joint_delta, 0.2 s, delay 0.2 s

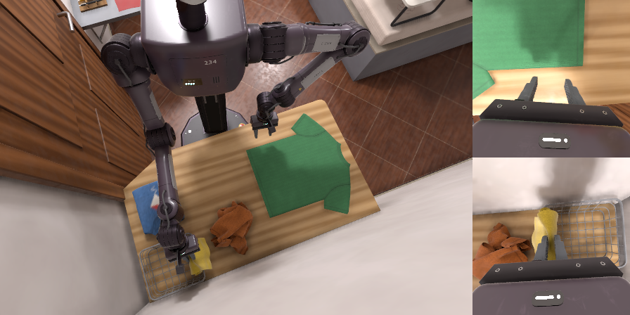R joints 33 -8 -4 69 5 -76 -13, 695 -121 144, 43 11 -90, 25 -97 0, 13. L joints -45 77 -19 144 -19 -61 98, 209 231 74, 26 2 -97, 8 -100 0, 55. Torso joints 791. Base. Camera 600 53 1159, -26 4 -96, 11 99 1

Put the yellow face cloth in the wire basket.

R503511543457474542482495 B500500500
